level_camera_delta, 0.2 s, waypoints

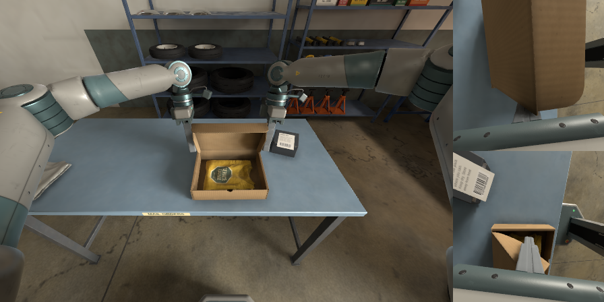R 151 417 479, -7 97 -21, -7 -22 -97, 0. L -129 417 474, 8 97 -21, 10 -22 -97, 0. Base. Head 0 42. Camera 580, 0 67 74, 100 0 0

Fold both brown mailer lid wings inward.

R499505496505499500500 L502505497505501500500 B500500500
